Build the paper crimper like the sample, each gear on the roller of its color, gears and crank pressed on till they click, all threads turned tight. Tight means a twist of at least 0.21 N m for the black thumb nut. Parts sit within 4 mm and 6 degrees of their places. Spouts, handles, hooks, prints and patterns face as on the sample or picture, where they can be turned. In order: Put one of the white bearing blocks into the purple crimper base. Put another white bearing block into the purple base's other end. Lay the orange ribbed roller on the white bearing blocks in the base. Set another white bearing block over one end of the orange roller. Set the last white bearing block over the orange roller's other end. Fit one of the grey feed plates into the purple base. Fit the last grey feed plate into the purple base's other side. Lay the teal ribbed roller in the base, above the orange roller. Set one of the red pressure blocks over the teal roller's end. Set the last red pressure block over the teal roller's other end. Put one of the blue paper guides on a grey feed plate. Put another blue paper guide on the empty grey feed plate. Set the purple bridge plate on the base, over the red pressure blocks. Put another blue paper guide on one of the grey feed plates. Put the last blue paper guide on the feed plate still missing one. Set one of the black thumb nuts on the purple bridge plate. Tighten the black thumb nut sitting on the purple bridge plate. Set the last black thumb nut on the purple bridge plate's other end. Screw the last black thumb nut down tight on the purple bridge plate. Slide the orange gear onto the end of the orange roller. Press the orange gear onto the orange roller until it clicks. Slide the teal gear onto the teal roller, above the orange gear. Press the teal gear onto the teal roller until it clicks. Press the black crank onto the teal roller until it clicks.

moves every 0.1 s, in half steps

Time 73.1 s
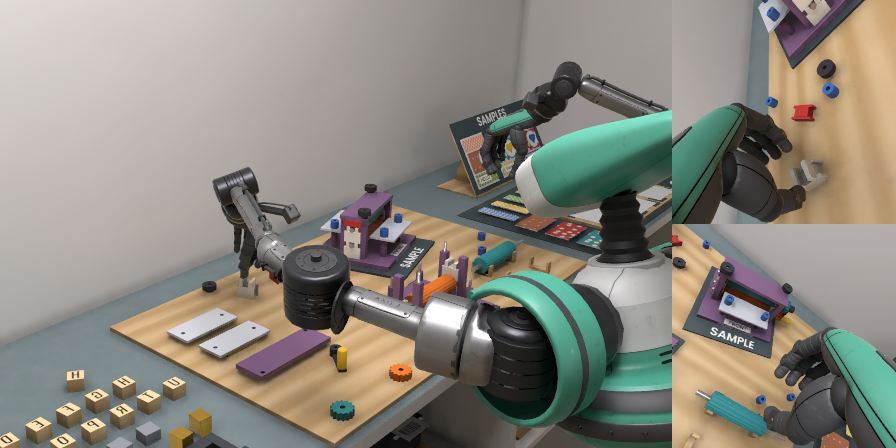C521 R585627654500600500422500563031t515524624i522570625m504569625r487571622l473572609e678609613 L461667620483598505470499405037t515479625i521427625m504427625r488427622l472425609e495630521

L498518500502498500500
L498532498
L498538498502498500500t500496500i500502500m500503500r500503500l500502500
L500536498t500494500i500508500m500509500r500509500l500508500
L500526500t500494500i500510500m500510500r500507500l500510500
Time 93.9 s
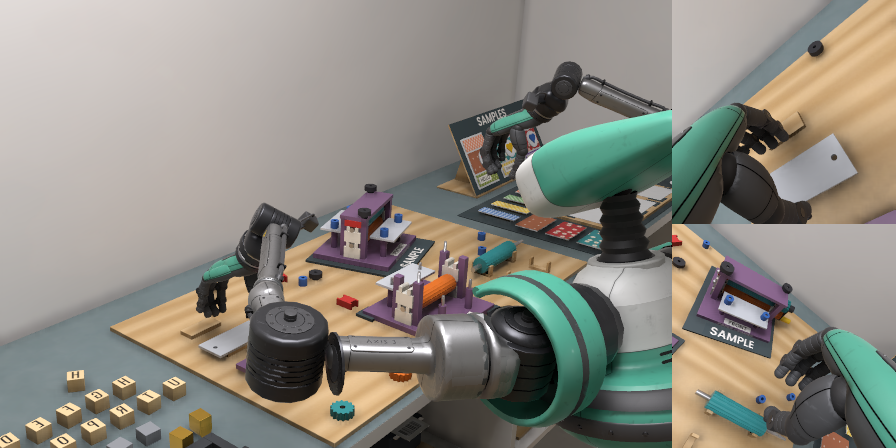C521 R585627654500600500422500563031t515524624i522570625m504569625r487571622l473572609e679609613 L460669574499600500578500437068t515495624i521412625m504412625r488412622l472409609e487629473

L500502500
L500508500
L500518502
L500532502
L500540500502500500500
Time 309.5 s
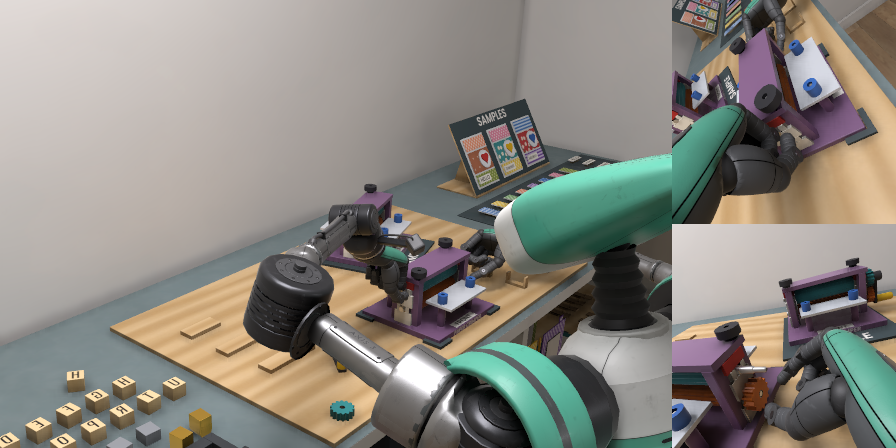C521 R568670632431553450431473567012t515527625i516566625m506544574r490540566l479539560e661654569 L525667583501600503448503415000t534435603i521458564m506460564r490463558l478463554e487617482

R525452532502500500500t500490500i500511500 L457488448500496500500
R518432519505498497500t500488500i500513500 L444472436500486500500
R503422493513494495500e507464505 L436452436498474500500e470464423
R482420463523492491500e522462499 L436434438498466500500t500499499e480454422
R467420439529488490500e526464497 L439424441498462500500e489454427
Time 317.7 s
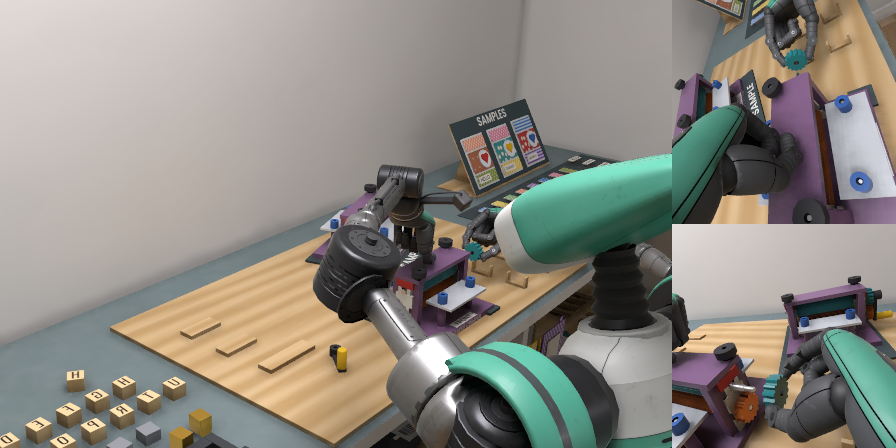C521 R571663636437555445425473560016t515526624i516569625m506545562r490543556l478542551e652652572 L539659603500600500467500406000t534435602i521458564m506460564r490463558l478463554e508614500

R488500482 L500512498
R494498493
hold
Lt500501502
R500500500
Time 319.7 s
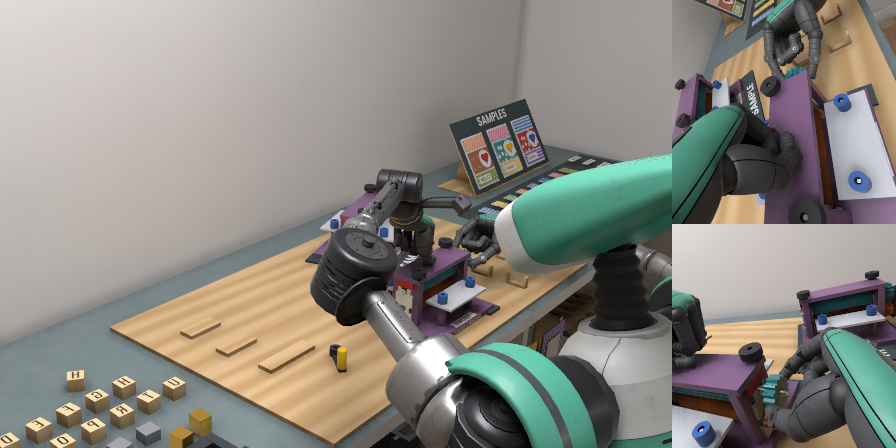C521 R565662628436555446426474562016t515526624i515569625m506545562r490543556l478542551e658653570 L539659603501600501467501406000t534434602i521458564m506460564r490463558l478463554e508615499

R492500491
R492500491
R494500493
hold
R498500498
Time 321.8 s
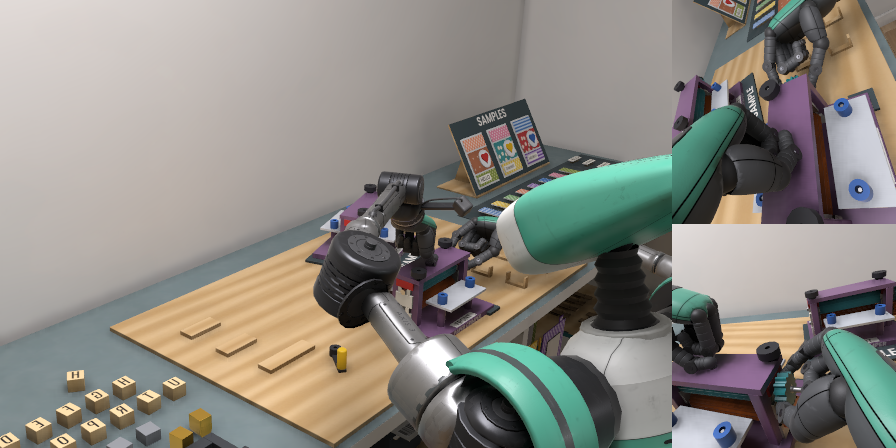C521 R563662623435555448427474563010t506534621i514574624m506545562r490543556l478542551e662653568 L541660604502600502467503406000t534433599i521458564m506460564r490463558l478463554e508616500

R479500476 L502540502t500508511
R475500470 L503542504t500509511
R473500469 L502542502495500505500
R473498469 Lt500510512
L500542498t500511512
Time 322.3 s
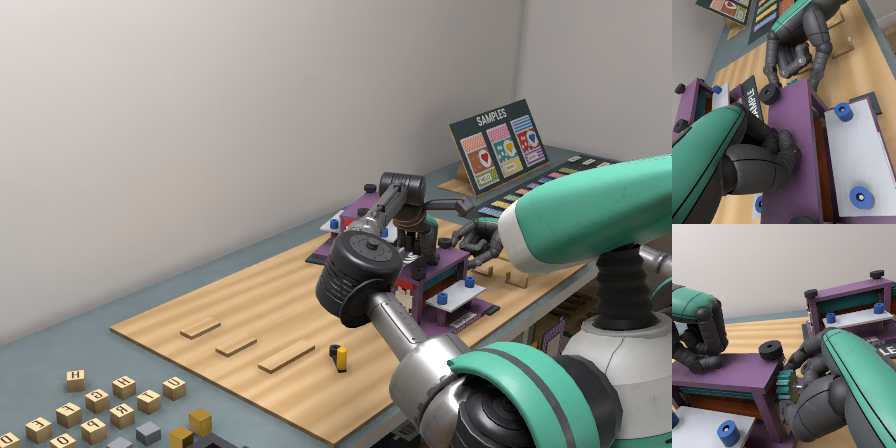C521 R563662622434555449428474565009t504537620i514577623m506545562r490543556l478542551e664653567 L542660605503600503468504406000t534432599i521458564m506460564r490463558l478463554e508616501

R472498473t516537478 Lt500511513
Lt500512513
R472498475
R478500484 L497534496495500505500t500513514
R483500495t513531485i508453483 L500524498496500503500t500514514e507498503
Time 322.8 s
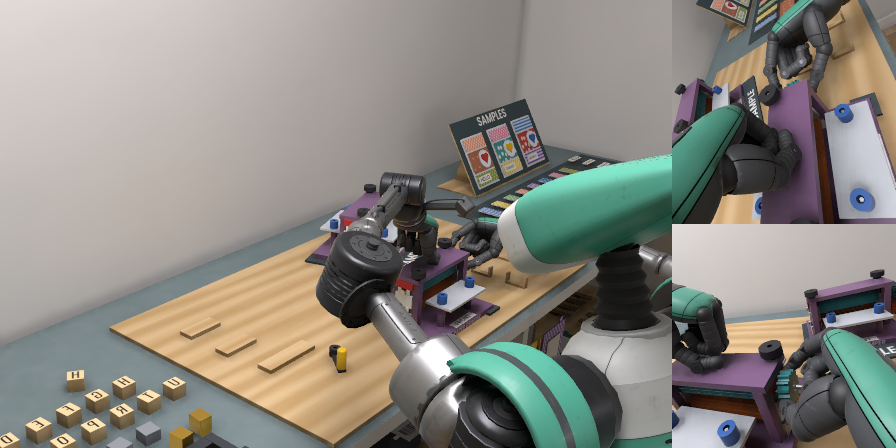C521 R563662623434555448428474564008t504538620i514577623m506545562r490543556l478542551e664653568 L542660606503600504468505405000t535432599i521458564m506460564r490463558l478463554e508616501

R487502507t505513496i503481497 L500514498t499515514
R493502514t499500500i500501500 L500506500498500502500t499515514
R497504515t500502499i499505500 L498502498498500500500
R501502514t500503498i498506500 L498500498t499514512
R502502512t500503498i499505500 Lt499512509
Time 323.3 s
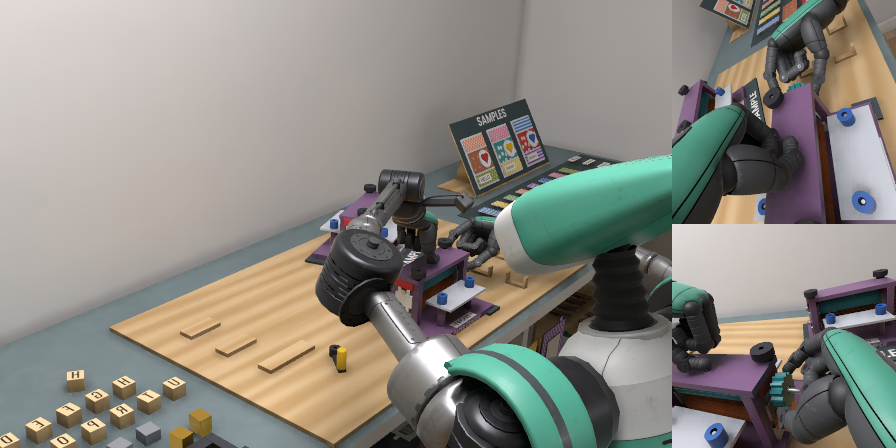C521 R562662626436555446426474562017t503530621i514579624m506545562r490543556l478542551e659654569 L542658606504600504468505405000t534438607i521458564m506460564r490463558l478463554e509615500

Rt502499499i500506500m500500501r500499501l500500501
Rt507489502i501504501m500499505r500498503l500498504 Lt500509506
Rt511485503i501501502m500498507r500497504l500499503 Lt500507505
Rt512485502i501498501m500498508r500498506l501498505 Lt501506504
Rt505494501i500496500m500500506r500500504l501500503 Lt501505503
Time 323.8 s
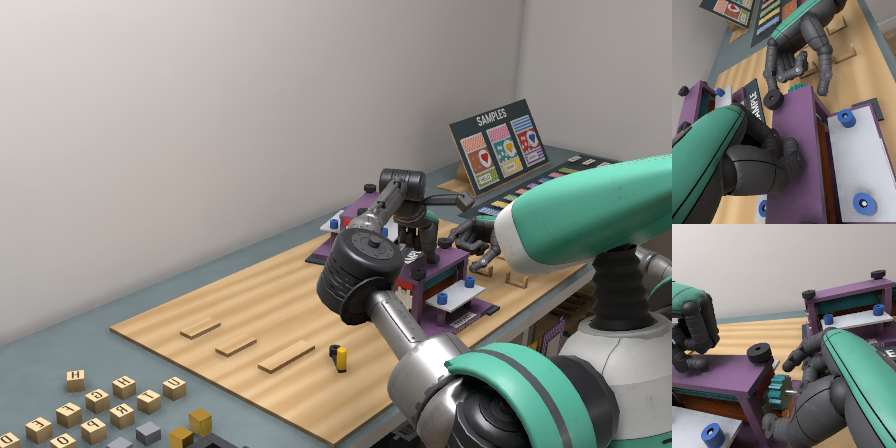C521 R563662626436555446426474562032t515515624i515582625m506543570r490540562l478540556e659654569 L542658606504600504468505405000t534439607i521458563m506460564r490463558l478463554e509615501

Rt501499501i500496500m500501505r500500504l500500503 L498508498t501504502
R503500505498502500500t499502501i500496501l500500502 L500498498
R506500509498504500500r500500502 L500484498t500503502
R509500512498508502500t500501500r500500502 L494462491500502502500
R511500514500508502500i500499500l501500501 L486444482500504502500t500496496
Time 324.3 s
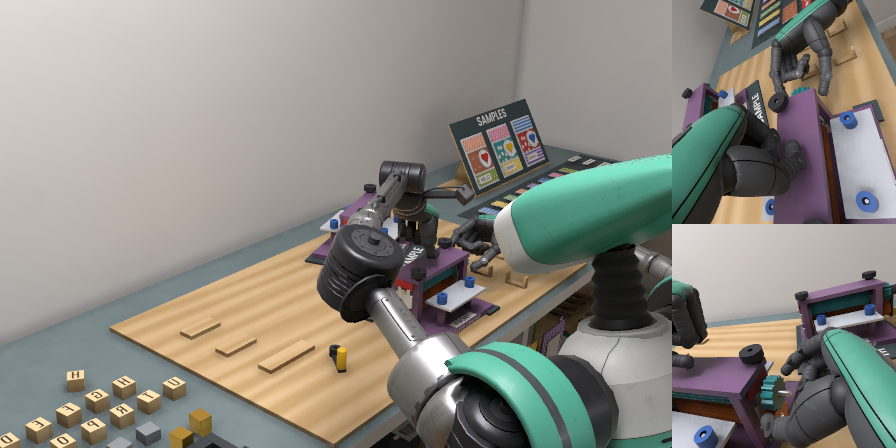C521 R564662628433554448428474565029t515516625i515578626m506544574r490540566l478540558e660654569 L541653605503600504467504406000t535442608i521458563m506460564r490463558l478463554e510614500

R513500512500508500500 L470448461500506502500t500493494e467470470
R510500510498506500500t500501500i500496500l501499501 L455464442498510500500e445474452
R506502507498504500500t500507500i500491500 L442490426496512501500t500496497
Rt500512500i501486500 L439512421496514503500
Rt500512500i501487500 L444540426496514503500
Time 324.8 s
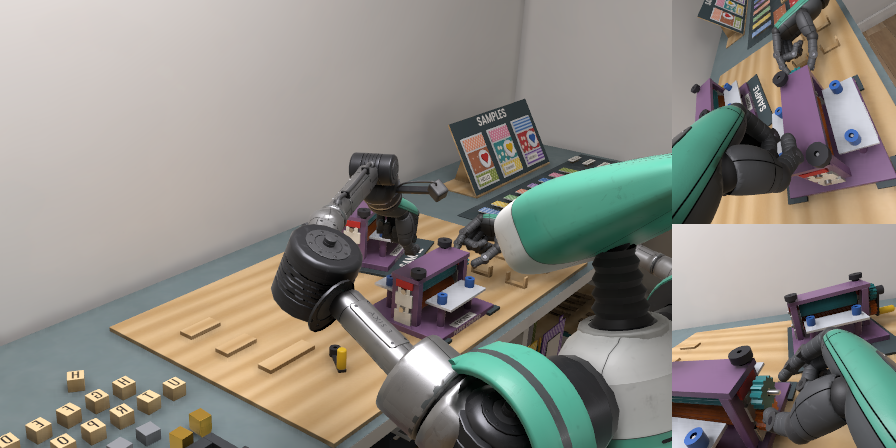C521 R566662631431553450431474567015t515525625i515567626m506544574r490540566l479539559e661654569 L529649589501600502458503409000t535436603i521458563m506460564r490463558l478463554e496610488

Rt500510500i500492500 L451560432496514503500e440526445
Rt500508498i501489497r500500499 L457570441496514503500e451526449
Rt500499500i500499500r500500499 L463566450496512503500
Rt500501500i500501500r500500499 L483556475496510501500
Rr500500501 L505542503498508500500
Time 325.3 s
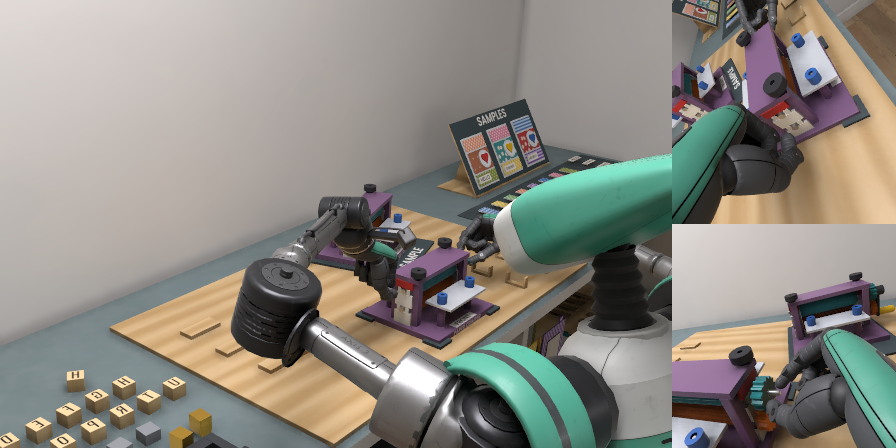C521 R566662630431553450431474567006t515531624i516560625m506544574r490540566l479539559e661654569 L520665578499600500449500414000t535436603i521458563m506460564r490463558l478463554e484616478

L521526520
L521510524
L516500517
hold
hold
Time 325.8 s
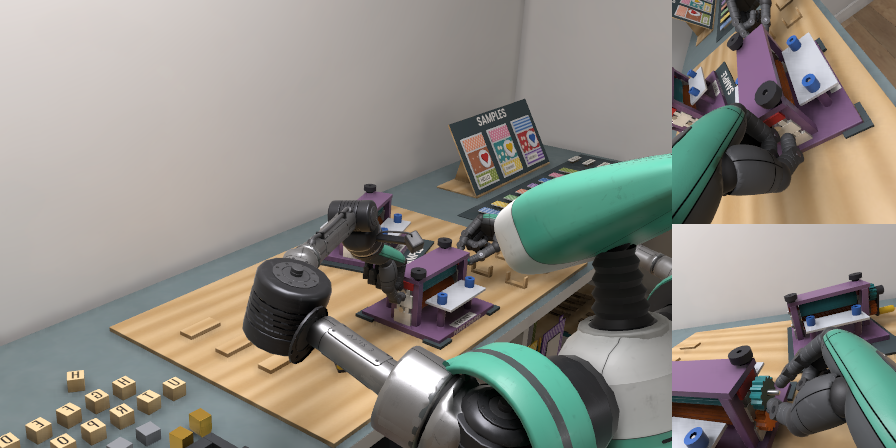C521 R566662631431553450431474567005t515532624i516560625m506544574r490540567l479539559e661654569 L524667582499600500448499415000t535436603i521458563m506460564r490463558l478463554e487618482

hold
hold
R499500496 L503500504
R497498495e506492499 L505500505
R496498493 L507500507
R496498493502500500500 L507500507
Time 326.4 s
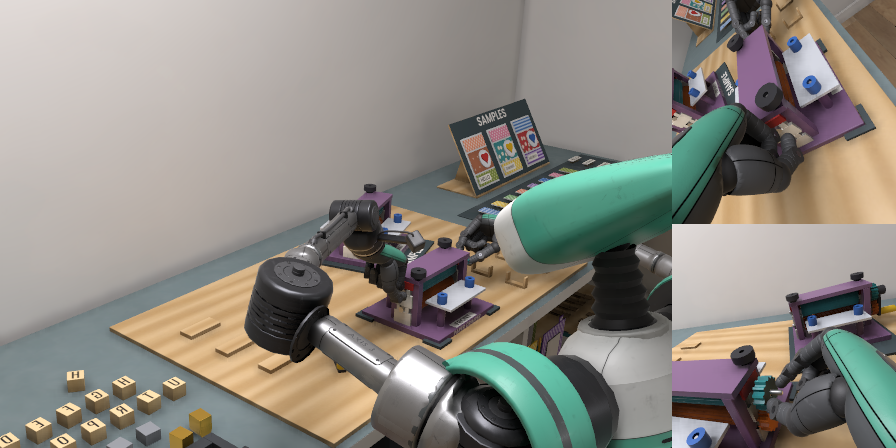C521 R565662630431553450431474567005t515532624i516560625m506544574r490540567l479539559e661653569 L525667583499600500448500415000t535436603i521458563m506460564r490463558l478463554e488618483

L505500503502500498500
hold
hold
R500498498 L500500500
hold
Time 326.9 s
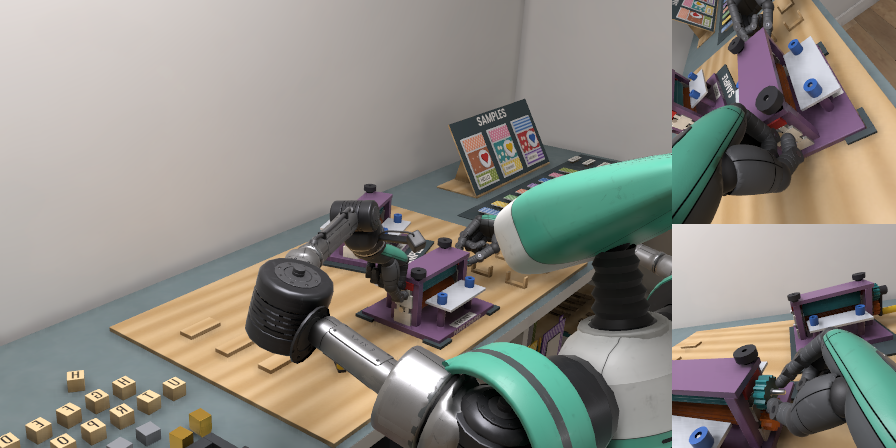C521 R565662629432554451431474567005t515533624i516560625m506544574r490540567l479539559e662653568 L525667584500600501448501415000t535436603i521458563m506460564r490463558l478463554e488619483

R497498495 L502500502
R494498491 L505500505
R491498488 L506500507
R491498486 L506500507
R488498482 L505498505
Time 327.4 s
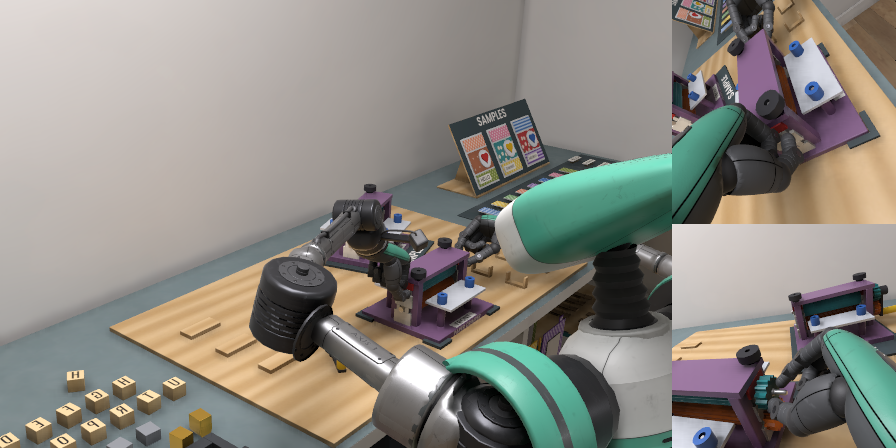C521 R565662628431554451431474568004t514533624i515561625m506544574r490540567l479539559e663653568 L526667585500600501448500415000t535436603i521459563m506460563r490463558l478463554e488619485

R485498479 L507498507i499499501
Rt502499501 Lm500499501
Lm500499502
R484500481t504498501
Ri500498500
Rt505497501 Li501499502m500498503
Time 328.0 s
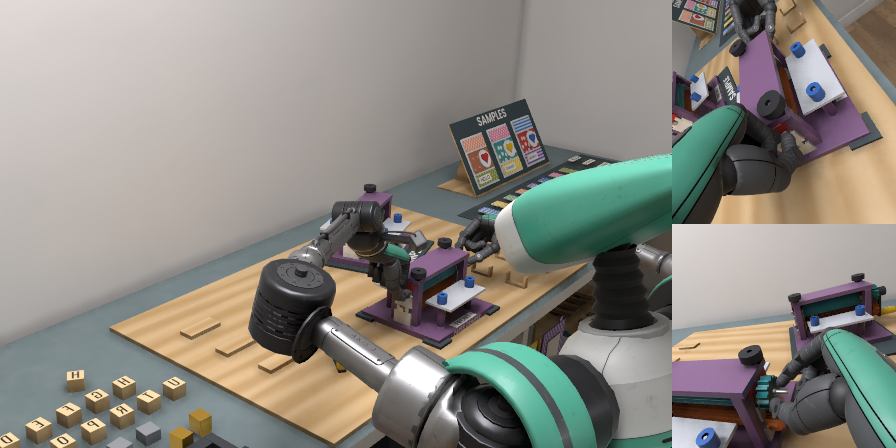C521 R565662628431554452432474569003t513534624i515562626m506544574r490540567l479539559e664652568 L526667585501600502448502414000t535436603i520459562m505461563r490463558l478463554e488619484

R484500483 Li501498503
R487500488t506497501 L505498503
R491502494t506494501i500500499 L502498502
R496502501t506491501i500504500 L502498502i500499503
R501502504498496500500t506491501i500506500 L500500500498500502500m500499502
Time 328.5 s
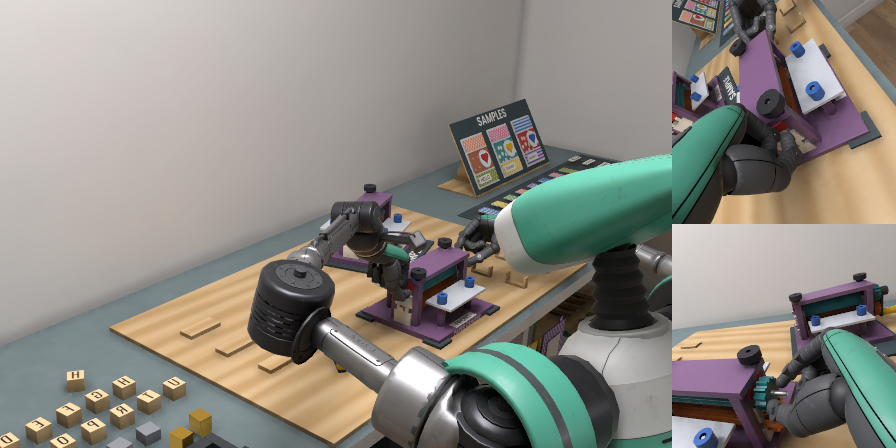C521 R565662628431554451431474567008t515530624i516562625m506544574r490540567l479539559e663653568 L526667585501600502448502415000t535435603i521458564m505459565r490463558l478463554e488619484

R504500507t505491500i499507500 Le505492503
R504500507i500503500 L500500500498500500500
Ri499500500
Rt497503500i500499500
Rt496505500
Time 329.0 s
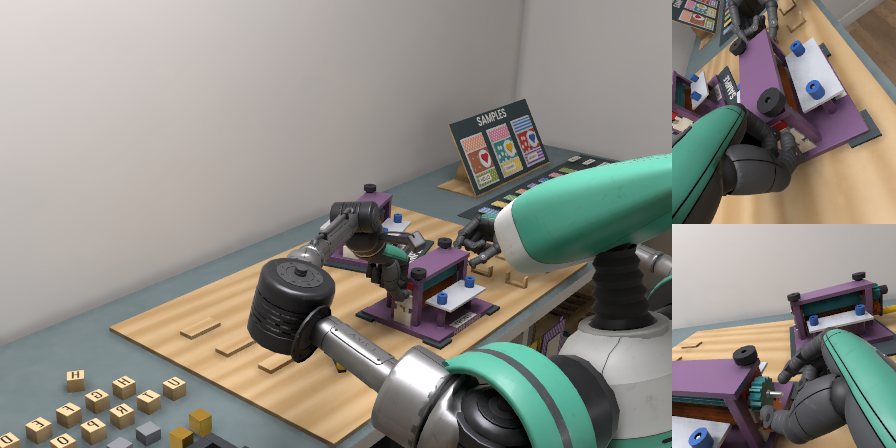C521 R565662629432553450430474567016t518524625i515566625m506544574r490540567l479539559e661653569 L526667585501600502448502415000t535435602i521457565m505459566r490463558l478463554e488619484

Lm500500499
R502498502 L502500498i501500500
R511498512t499501500 L494500489m500501499
R521498524t499497500i499504500 L481498475i500501499m500501499
R534496538498504498500t500495500i500506500 L462492457500498500500
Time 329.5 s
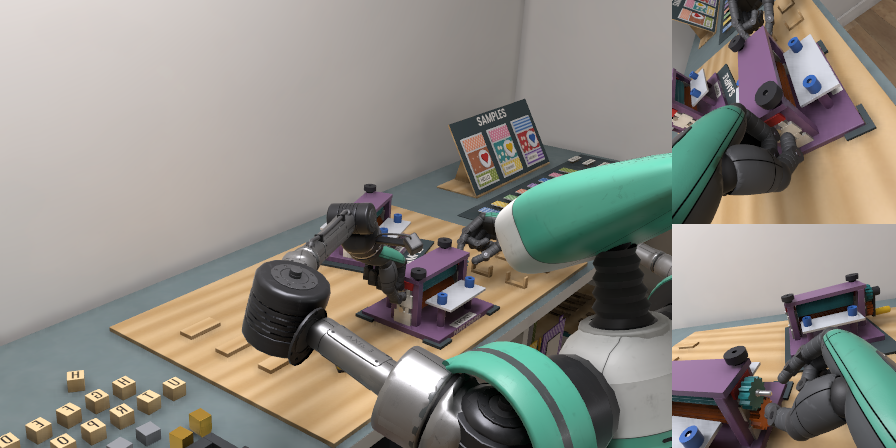C521 R568662633432553450431474567014t515526625i515567625m506544574r490540567l479539559e660653569 L524667582500600502448502415000t535435602i521458564m506460564r490463558l478463554e487619482

R541492541496510493500t500495500 L449484441500492500500e462486436
R532484518495516485500 L440462435500482500500e464472426
R516478487494524479500 L438440437498470500500e472458424
R504474469493528477500 L439428441498464500500
R501470463493530477500 L439422443498462500500
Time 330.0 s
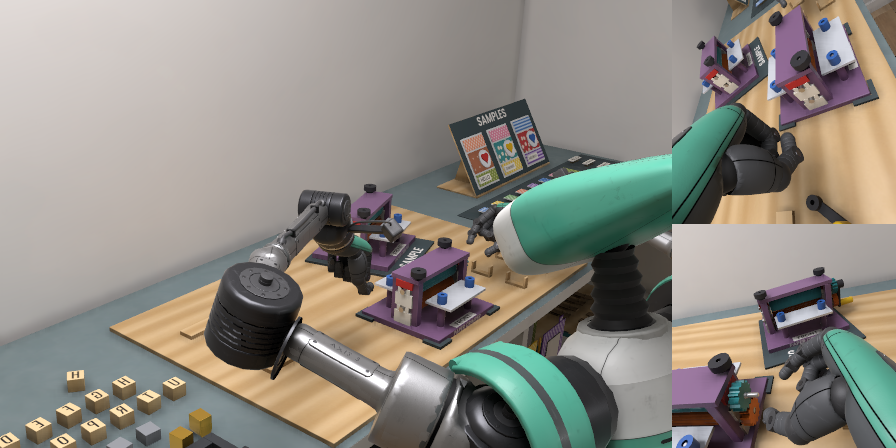C521 R573658633432561459442488580020t515522624i515572625m506544574r490540567l479539559e668647567 L508655567500600502468502405000t535435603i521458564m506460564r490463558l478463554e478612464

R501474463491530475500 L440426445498460500500
R499474465491530475500 L438424447498460500500e499462437
R497474466491530475500 L438424447498460500500
R499474464491530475500 L440422445498462502500
R499476464490530473500 L444430448496464503500
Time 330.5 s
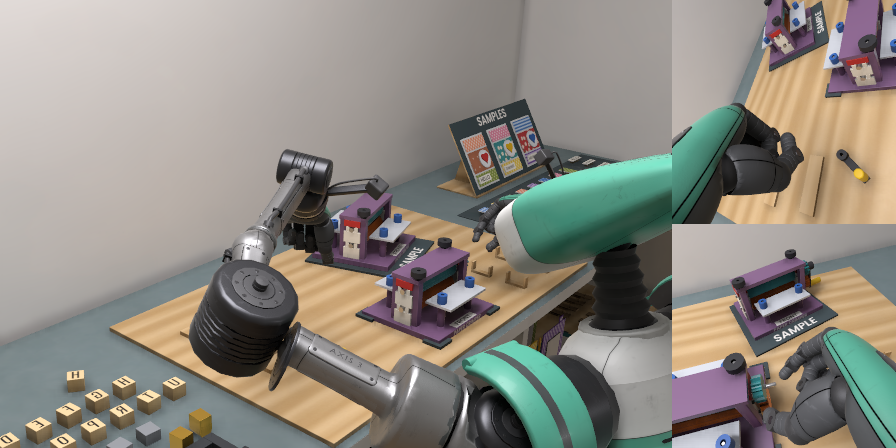C521 R573653625438573472464506593020t515522624i515572625m506544574r490540567l479539559e676639563 L492636553499600501502501400000t535435603i521458564m506460564r490463558l478463554e477604448

R499474465490530473500 L450436455498468500500
R497474468488530474500 L461452469498476500500
R497474468489530476500 L475468479498484500500
R497474466491530475500 L487484488498492500500
R497476466491530475500
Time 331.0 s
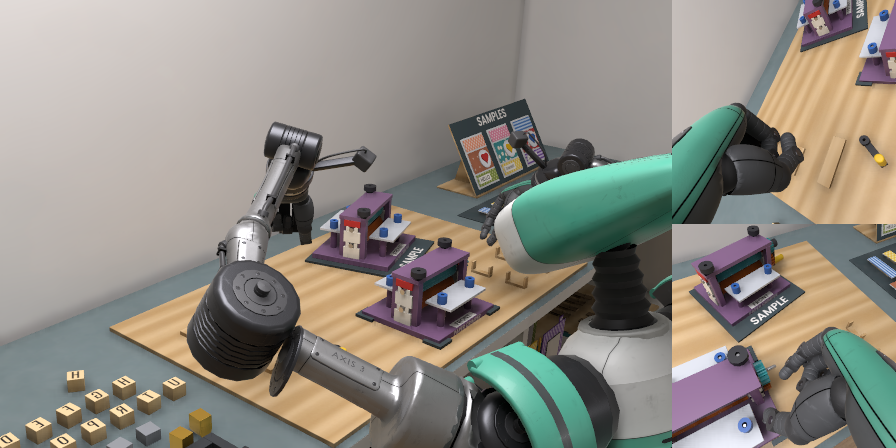C521 R573647617449584480494519598020t515522624i515572625m506544574r490540567l479539559e672636566 L485627546500600500519500402000t535435603i521458564m506460564r490463558l478463554e478602442

R497478468491528475500e458480523
R496480472491524477500e459480521
R498484480492518483500
R499490486496512489500
R500496492
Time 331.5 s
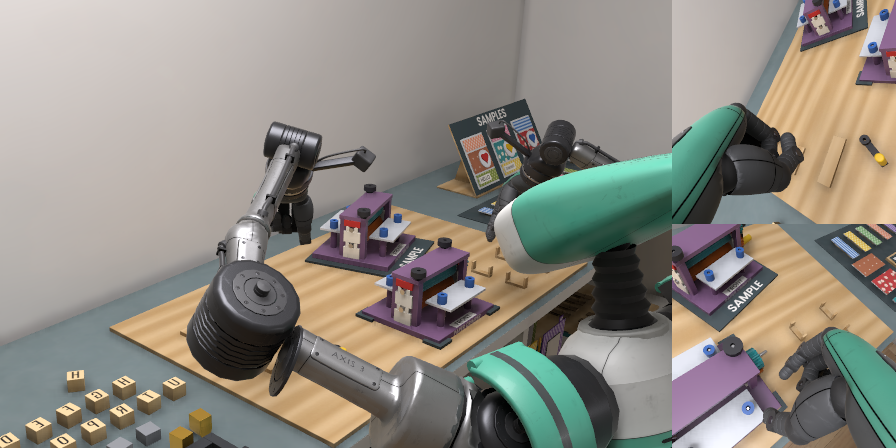C521 R573643611459590484514524596020t515522624i515572625m506544574r490540567l479539559e664632570 L485627546500600500518500402000t535435603i521458564m506460564r490463558l478463554e478602442

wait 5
R500500498
hold
hold
R500498500
hold
hold
B504507504
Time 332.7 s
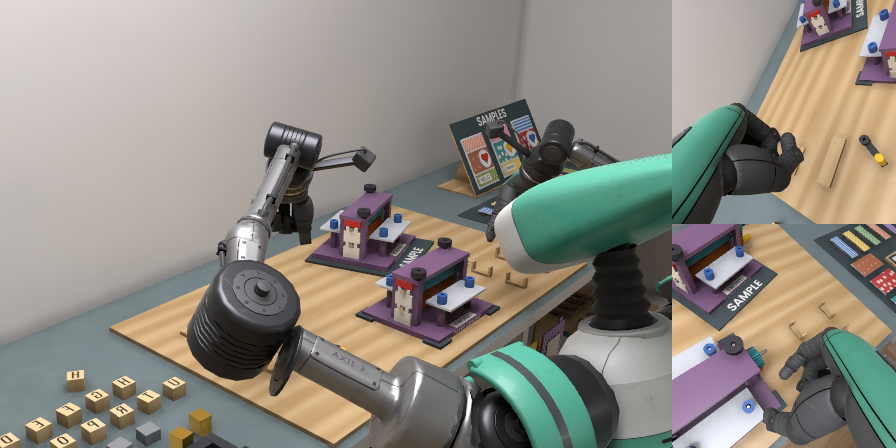C521 R573643611459590483514524596020t515522624i515572625m506544574r490540567l479539559e663632570 L485627546499600500518500402000t535435603i521458564m506460564r490463558l478463554e478602442

B510518510
R494500499500500498500 B517532518
B522543524
R489500496500500498500 B527552529
B529556531
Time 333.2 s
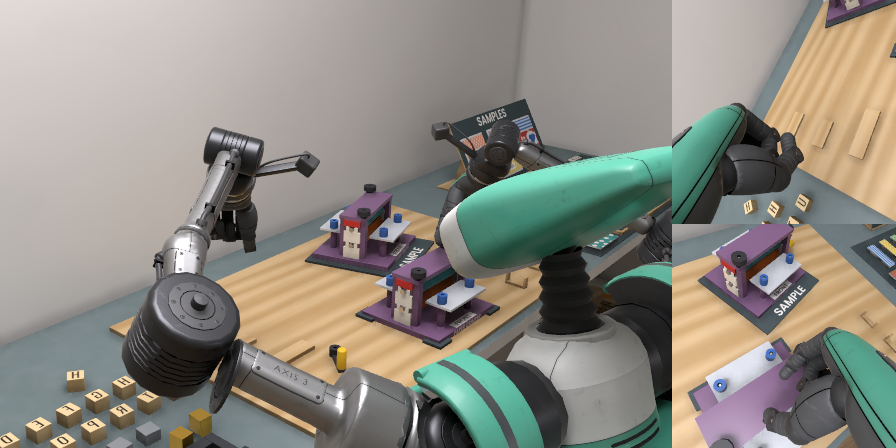C521 R544643606460590480507524597020t515522624i515572625m506544574r490540567l479539559e636632571 L461627536499600500525500403000t535435603i521458564m506460564r490463558l478463554e460602431

B529556531
B527552529
B523545526
B518534520
R506498501 B512522513
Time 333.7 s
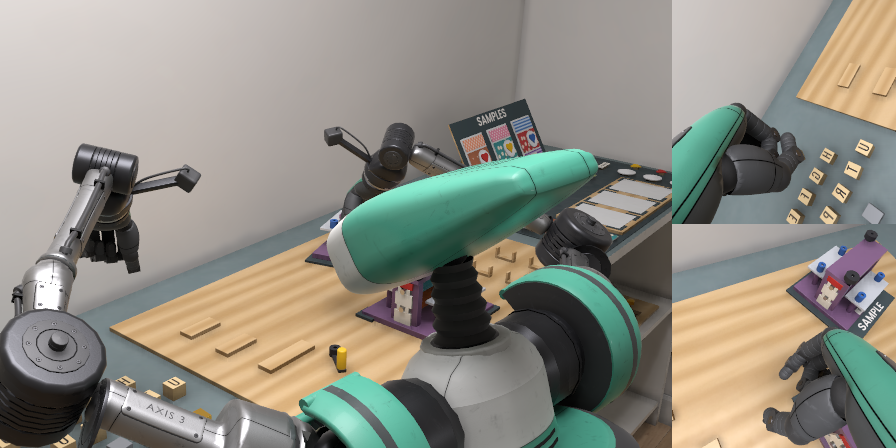C521 R501643594463590477498524597020t515522624i515572625m506544574r490540567l479539559e597632569 L424627517500600500534500406000t535435603i521458564m506460564r490463558l478463554e436602413

hold
hold
hold
hold
hold
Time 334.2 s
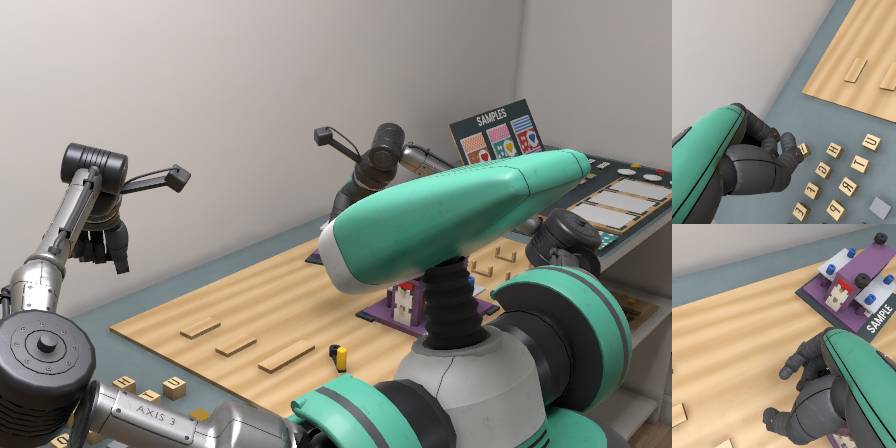C521 R499643594463590476497524597020t515522624i515572625m506544574r490540567l479539559e594632569 L423626515499600500535500406000t535435603i521458564m506460564r490463558l478463554e434602411

hold
hold
hold
hold
hold
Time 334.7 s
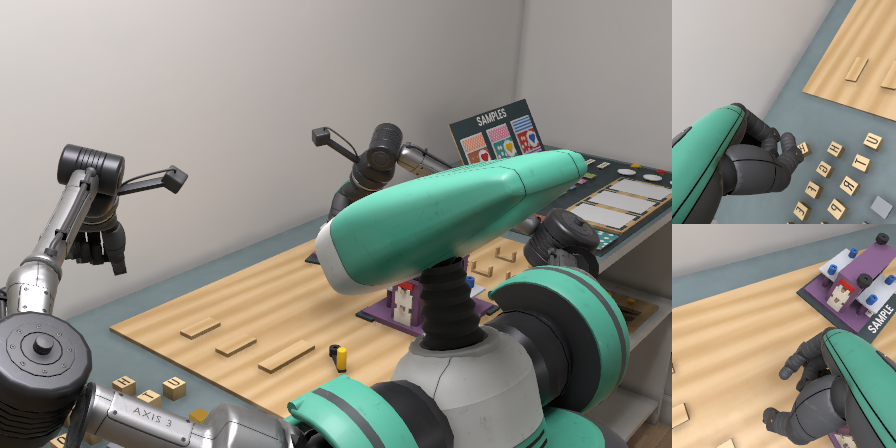C521 R498643594463590476497524597020t515522624i515572625m506544574r490540567l479539559e593632569 L423627515500600500535500406000t535435603i521458564m506460564r490463558l478463554e433602411

hold
R501502496499504496500
R502506489498510492500
R502514481497516486500
R501520475498522480500
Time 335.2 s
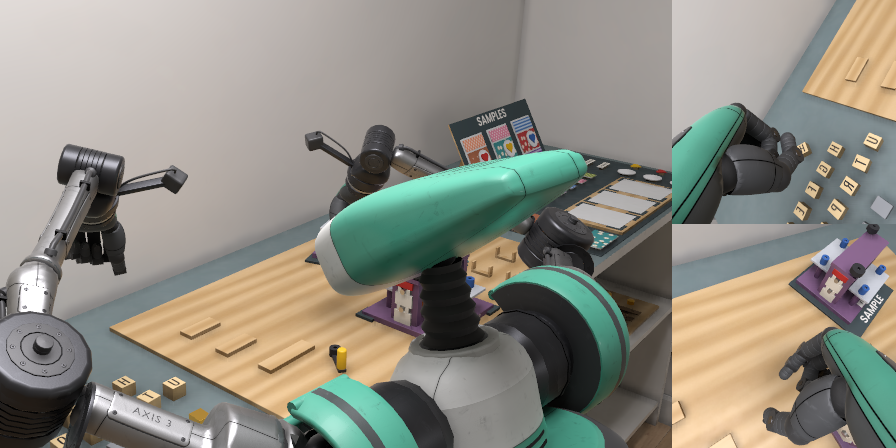C521 R499645591467592478507526596020t515522624i515572625m506544574r490540567l479539559e591632570 L422627515500600500535500406000t535435603i521458564m506460564r490463558l478463554e433602411

R502526469497526476500
R501526467495528475500e456486505
R503528467495530475500e458474503
R503528467494530473500e459466500
R501530467494530473500e458452496
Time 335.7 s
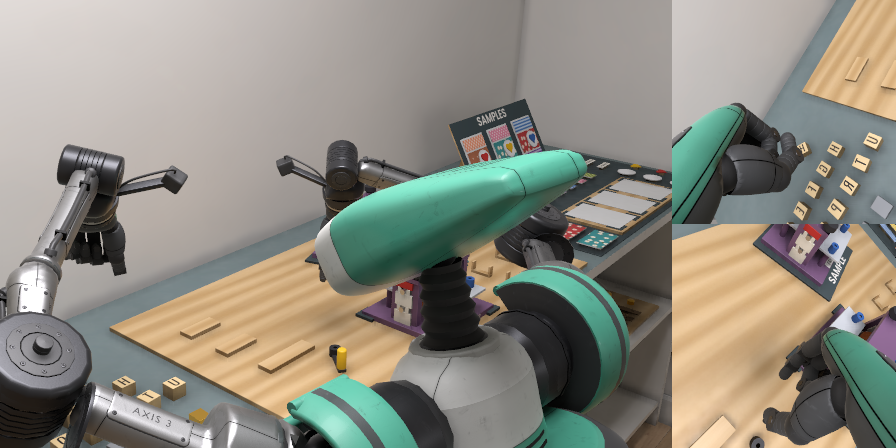C521 R500653583483597480537524590020t515522624i515572625m506544574r490540567l479539559e581627571 L422627515499600500535500406000t535435603i521458564m506460564r490463558l478463554e433602411

R501528467494530473500e462438492
R503528467496530472500e461432488
R503528467496530472500e456436483 Le500500500
R504528469494530473500e451442480
R504528469494530473500e447452478
